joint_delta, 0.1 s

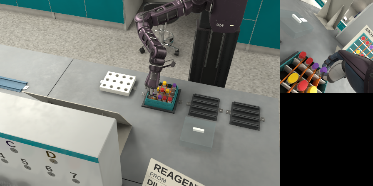R joints 58 68 -61 98 54 -62 44, 538 -350 81, 0 0 -100, 98 -18 0, 11, tips 12 26 104, 19 50 105, 5 48 105, -9 36 47, -18 35 43. Torso joints 667. Base. Camera 1581 -300 1158, -69 -8 -72, -11 99 -1

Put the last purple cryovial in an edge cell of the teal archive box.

R488497497495489513506489t500509498i499495498m500496498r500500499l500500500 B500500500
